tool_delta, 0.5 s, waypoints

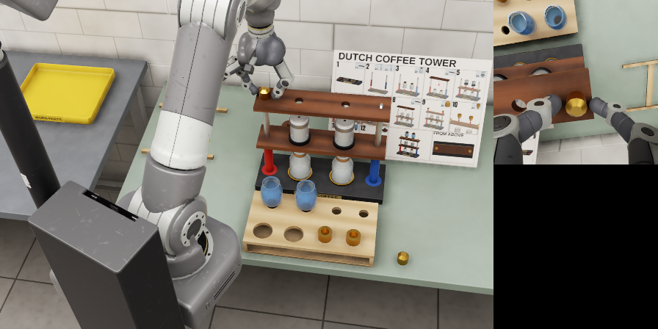R -31 1126 1286, 0 100 0, -92 0 38, 36, tips 0 -31 176, 30 125 156, 0 28 178, -30 125 157. Base. Camera 1451, -5 74 68, 100 7 0

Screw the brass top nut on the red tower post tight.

R500501500500500504483t500509500i500501499m500491500r500500500 B500500500
